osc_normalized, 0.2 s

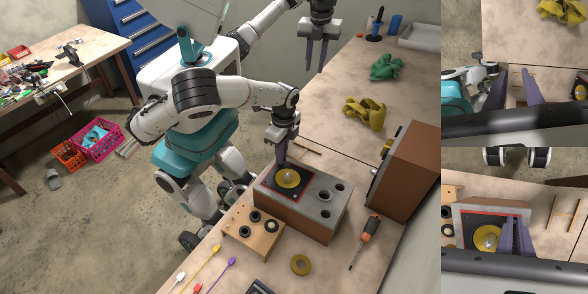R 361 -6 140, -1 0 -100, 11 99 0, 8. L 335 309 297, 0 0 -100, 99 12 0, 31. Base. Camera 607 -576 853, -46 52 -72, 82 55 -12

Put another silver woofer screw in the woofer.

[0.000, 0.001, -0.002, -0.009, -0.005, -0.699, 1.00, 0.000, 0.000, 0.000, 0.000, 0.000, 0.000, 0.51, 0.000, 0.000, 0.000]
